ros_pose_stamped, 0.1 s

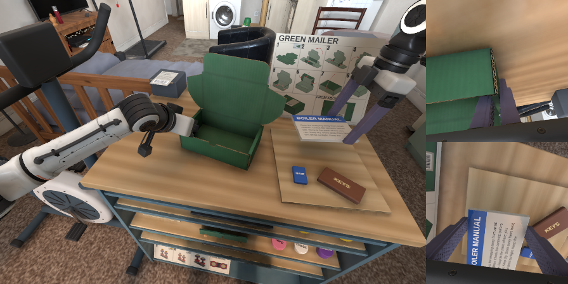R 596 -308 99, -1 17 -99, -100 -3 0, 104. L 631 117 31, 68 -25 -69, 34 94 0, 9. Base. Head 5 44. Camera 152 7 434, 72 6 -69, 9 -100 0
right_pose: {position: {x: 0.5960, y: -0.3083, z: 0.0986}, orientation: {x: -0.715, y: 0.694, z: 0.062, w: 0.059}}
right_gripper: {position: 0.1043}
left_pose: {position: {x: 0.6311, y: 0.1170, z: 0.0312}, orientation: {x: 0.161, y: 0.905, z: -0.068, w: 0.389}}
left_gripper: {position: 0.0092}
base: {forward: 0.0000, left: 0.0000, turn_left: 0.000}
head: {pan: 0.089, tilt: 0.766}

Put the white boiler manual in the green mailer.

right_pose: {position: {x: 0.5667, y: -0.2802, z: 0.1110}, orientation: {x: -0.689, y: 0.719, z: 0.062, w: 0.063}}
right_gripper: {position: 0.0853}
left_pose: {position: {x: 0.6302, y: 0.1165, z: 0.0283}, orientation: {x: 0.161, y: 0.906, z: -0.069, w: 0.385}}
left_gripper: {position: 0.0078}
